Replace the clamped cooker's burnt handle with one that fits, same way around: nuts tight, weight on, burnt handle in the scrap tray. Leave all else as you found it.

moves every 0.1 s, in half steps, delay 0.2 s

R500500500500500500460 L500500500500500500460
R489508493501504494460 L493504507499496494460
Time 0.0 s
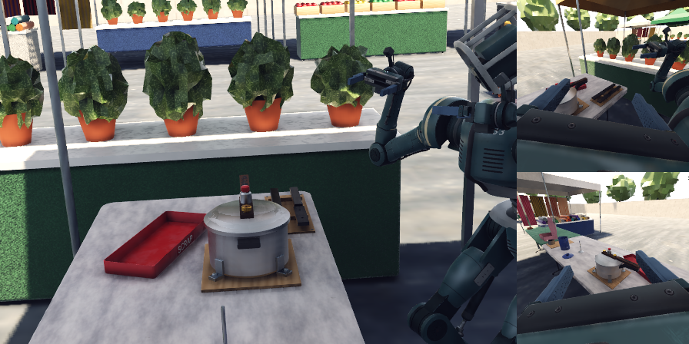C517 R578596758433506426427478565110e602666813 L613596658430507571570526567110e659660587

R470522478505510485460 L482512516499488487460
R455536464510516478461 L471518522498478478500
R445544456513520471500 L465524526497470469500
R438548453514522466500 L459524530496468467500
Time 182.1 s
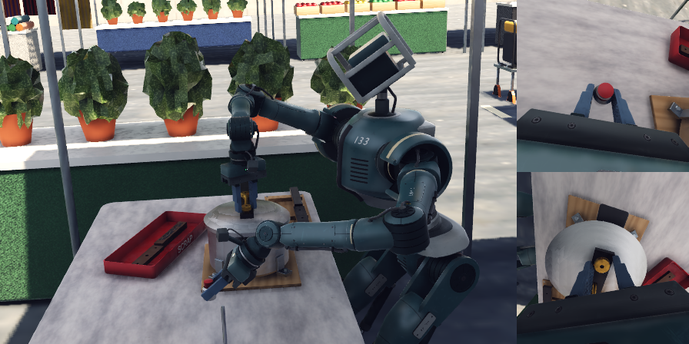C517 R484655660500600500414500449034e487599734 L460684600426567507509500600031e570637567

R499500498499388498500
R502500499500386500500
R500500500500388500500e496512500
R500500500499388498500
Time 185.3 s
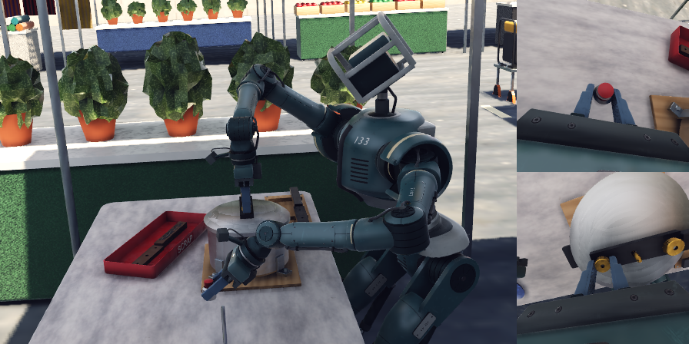C517 R484656660501600499512501599024e496583732 L460684600426567507509500600031e570637567

R496502500504602502500
R496502500501564502500
R497500502501524502500
hold
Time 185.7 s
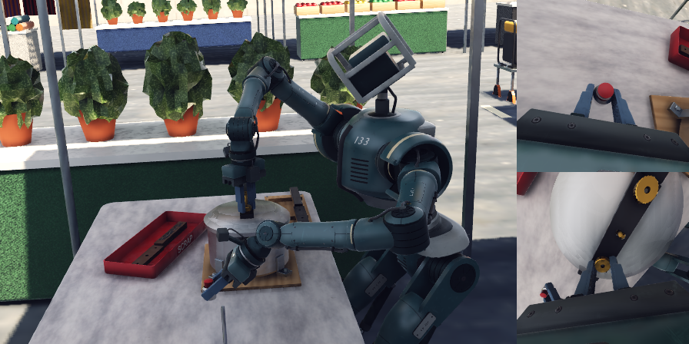C517 R484656660501600499580500560024e502578729 L460684600426567507509500600031e570637567

hold
R497500502500454500510
R497500502500408500500e479518508
R498500501500390500500
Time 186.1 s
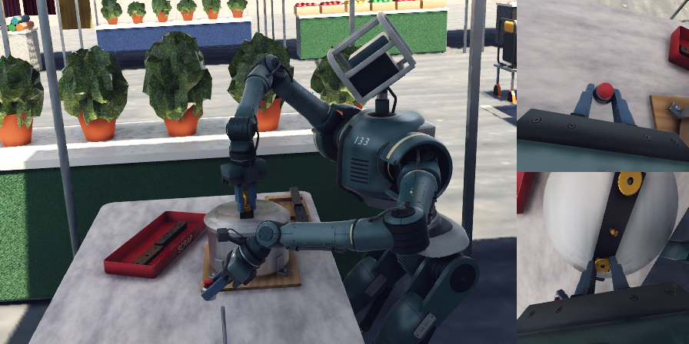C517 R484656660501600499586500551024e503577728 L460684600426567507509500600031e570637567

R500500500500388500500
R500500500499388498500
R500500500499388498500
R500498500500388500500
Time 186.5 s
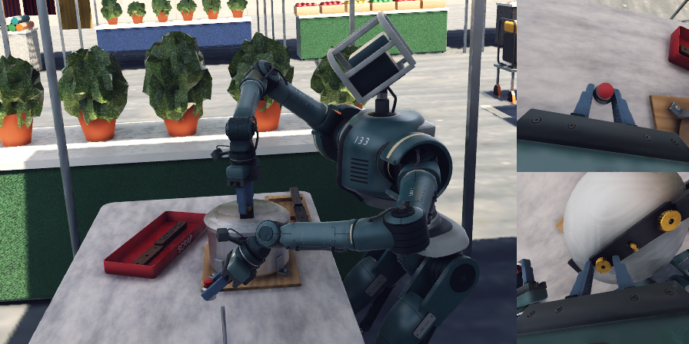C517 R484655660501600500529500596034e498582731 L460684600426567507509500600031e570637567

R500500500500388500500
R500500500499388498500e485522507
R500500500499388498500
R502498499497388499500
